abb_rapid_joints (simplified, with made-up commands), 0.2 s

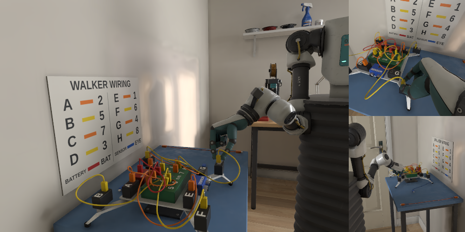R joints 14 -5 100 -36 -71 79, 541 -284 106, 51 10 -86, 32 -94 8, 2, tips 16 35 124, 16 58 127, 7 45 64, -10 43 57, -22 42 52. Torso joints 369. Base. Camera 1060 4 324, -74 -65 -16, -66 75 -4
MoveAbsJ [13.6,-5.0,99.6,-35.8,-70.9,78.9], v10, fine, tool0;
g_MoveTo 1.7;
Set_thumb [15.8,34.9,124.0];
Set_index [15.7,58.1,126.7];
Set_middle [6.5,45.0,64.3];
Set_ring [-10.1,42.7,57.0];
Set_little [-21.6,41.7,51.8];
Set_torso [368.9];
Set_base [0.0,0.0,0.0];

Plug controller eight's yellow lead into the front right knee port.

MoveAbsJ [13.0,-4.9,99.5,-35.8,-70.3,79.4], v30, fine, tool0;
g_MoveTo 0.0;
Set_thumb [16.7,43.6,121.6];
Set_index [17.3,48.9,124.1];
Set_middle [6.5,45.0,63.6];
Set_ring [-10.2,42.8,56.9];
Set_little [-21.9,41.6,51.8];
Set_base [-0.1,-0.1,0.0];
